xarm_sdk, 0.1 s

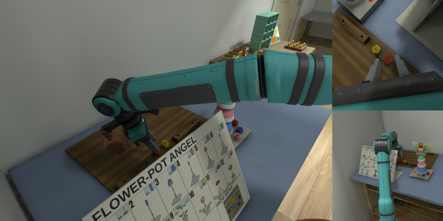R 708 284 83, -25 -42 -87, -86 52 0, 38. Base. Camera 309 607 586, 59 -56 -58, -68 -73 1
arm.set_servo_cartesian([707.6, 283.6, 82.8, -179.9, -29.1, -121.2])
arm.set_gripper_position(296)
base.move(0.0, 0.0, 0.0)

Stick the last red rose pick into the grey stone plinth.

arm.set_servo_cartesian([707.9, 283.6, 77.4, -179.9, -29.1, -121.2])
base.move(0.2, 0.0, 0.0)
